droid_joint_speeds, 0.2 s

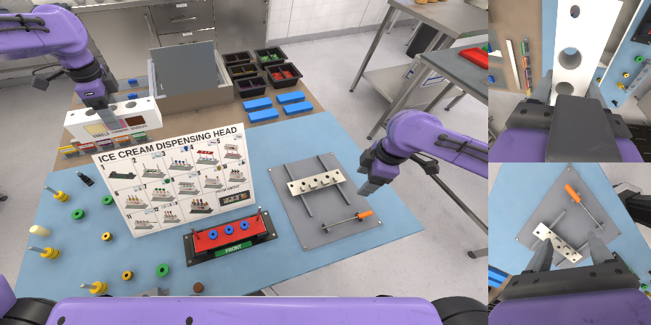R joints 137 78 37 121 -57 -95 -5, 420 -345 177, 0 0 -100, -95 30 0, 67. L joints 148 32 15 84 -13 -84 -38, 551 355 304, 0 1 -100, -95 -30 0, 60. Torso joints 812. Base. Head 0 55. Camera 124 1 692, 57 0 -82, 0 -100 0

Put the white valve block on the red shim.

[0.00, -0.01, 0.00, 0.00, 0.00, 0.00, 0.00, 0.29, 0.51, -0.17, 0.03, 0.70, 0.11, 0.12, 0.39, 0.47, 0.000, 0.000, 0.000, 0.00, 0.00, 0.00]
